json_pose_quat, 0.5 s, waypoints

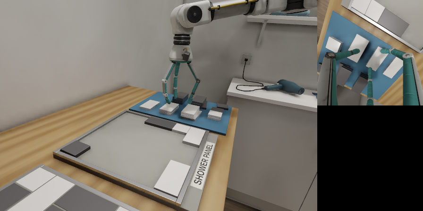R 531 -434 70, -7 1 -100, 100 -5 -7, 76, tips 0 -45 200, 38 22 199, -39 22 200. Base. Camera 373 253 303, 30 -88 -36, -93 -35 8
{"arm": {"position": [0.531, -0.434, 0.070], "rotation": [0.028, -0.726, -0.687, 0.019], "gripper": 0.076, "thumb": [0.000, -0.045, 0.200], "index": [0.038, 0.022, 0.199], "middle": [-0.039, 0.022, 0.200]}, "base": [0.000, 0.000, 0.000]}

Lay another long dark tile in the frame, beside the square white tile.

{"arm": {"position": [0.567, -0.595, 0.065], "rotation": [0.002, -0.726, -0.688, -0.001], "gripper": 0.077, "index": [0.039, 0.022, 0.199]}}
